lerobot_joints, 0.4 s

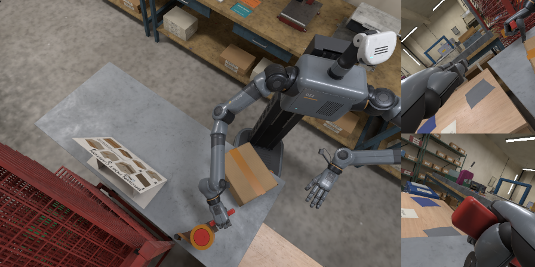R joints 22 42 -20 75 99 -33 -40, 679 -252 95, 28 48 -83, 82 33 47, 24, tips 17 -7 123, 24 34 75, 6 33 75, -12 30 72. L joints 75 77 -126 137 -29 -54 120, 434 108 170, 33 -12 -94, -88 33 -35, 28, tips 58 -103 74, 33 -143 97, 6 -153 102, -21 -140 103. Torso joints 739. Base. Camera 803 -440 1299, -42 -4 -91, -23 97 7
{"right_j1.pos": 22.3, "right_j2.pos": 41.9, "right_j3.pos": -20.3, "right_j4.pos": 75.5, "right_j5.pos": 98.6, "right_j6.pos": -33.3, "right_j7.pos": -39.7, "right_grip.pos": 25, "right_thumb_x.pos": 17.2, "right_thumb_y.pos": -7.3, "right_thumb_z.pos": 123.3, "right_index_x.pos": 23.6, "right_index_y.pos": 33.8, "right_index_z.pos": 75.0, "right_middle_x.pos": 5.6, "right_middle_y.pos": 33.1, "right_middle_z.pos": 75.0, "right_ring_x.pos": -12.0, "right_ring_y.pos": 29.7, "right_ring_z.pos": 72.5, "left_j1.pos": 75.3, "left_j2.pos": 77.5, "left_j3.pos": -125.6, "left_j4.pos": 137.5, "left_j5.pos": -29.3, "left_j6.pos": -54.1, "left_j7.pos": 120.4, "left_grip.pos": 30, "left_thumb_x.pos": 57.9, "left_thumb_y.pos": -102.9, "left_thumb_z.pos": 74.2, "left_index_x.pos": 33.3, "left_index_y.pos": -142.6, "left_index_z.pos": 96.7, "left_middle_x.pos": 5.6, "left_middle_y.pos": -152.9, "left_middle_z.pos": 101.7, "left_ring_x.pos": -21.3, "left_ring_y.pos": -139.6, "left_ring_z.pos": 102.8, "t1.pos": 739.0, "forward.pos": 0.0, "left.pos": 0.0, "turn_left.pos": 0.0}

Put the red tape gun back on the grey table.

{"right_j1.pos": 22.5, "right_j2.pos": 41.4, "right_j3.pos": -20.2, "right_j4.pos": 74.2, "right_j5.pos": 98.5, "right_j6.pos": -33.6, "right_j7.pos": -41.1, "right_grip.pos": 25, "right_thumb_x.pos": 17.4, "right_thumb_y.pos": -7.3, "right_thumb_z.pos": 122.9, "right_index_x.pos": 23.6, "right_index_y.pos": 34.7, "right_index_z.pos": 72.5, "right_middle_x.pos": 5.6, "right_middle_y.pos": 34.2, "right_middle_z.pos": 71.7, "right_ring_x.pos": -12.2, "right_ring_y.pos": 30.8, "right_ring_z.pos": 67.4, "left_j1.pos": 75.3, "left_j2.pos": 77.6, "left_j3.pos": -125.6, "left_j4.pos": 137.5, "left_j5.pos": -29.4, "left_j6.pos": -54.1, "left_j7.pos": 120.4, "left_grip.pos": 29, "left_thumb_x.pos": 58.6, "left_thumb_y.pos": -102.8, "left_thumb_z.pos": 73.5, "left_index_x.pos": 32.8, "left_index_y.pos": -142.8, "left_index_z.pos": 96.5, "left_middle_x.pos": 5.6, "left_middle_y.pos": -152.9, "left_middle_z.pos": 101.8, "left_ring_x.pos": -21.5, "left_ring_y.pos": -144.3, "left_ring_z.pos": 96.9, "t1.pos": 739.1, "forward.pos": 0.0, "left.pos": 0.0, "turn_left.pos": 0.0}
